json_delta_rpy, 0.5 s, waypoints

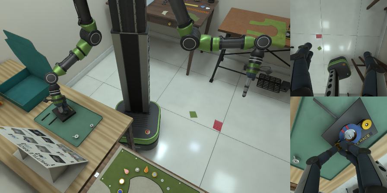R 384 -370 67, -1 1 -100, -95 -32 0, 3, tips 0 -10 145, 12 11 147, -12 8 147. L 247 723 265, 7 15 -99, 89 -45 0, 126, tips 0 75 145, 12 -74 147, -12 -74 147. Base. Camera 1026 267 1022, -64 -10 -76, -13 99 -3

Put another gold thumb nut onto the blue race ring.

{"right": {"position": {"x": -1.3, "y": -3.5, "z": -0.2}, "rotation": {"roll": -0.7, "pitch": -0.3, "yaw": -38.8}, "grip": 0.03, "thumb": {"thumb_x": 0.0, "thumb_y": -4.5, "thumb_z": -0.5}, "index": {"index_x": 0.0, "index_y": 3.5, "index_z": -1.0}, "middle": {"middle_x": 0.0, "middle_y": 6.5, "middle_z": -1.0}}, "left": {"position": {"x": -0.2, "y": -1.0, "z": 0.8}, "rotation": {"roll": 0.1, "pitch": -0.1, "yaw": 0.0}}, "base": {"forward": -0.1, "left": 0.0, "turn_left": 0.0}}
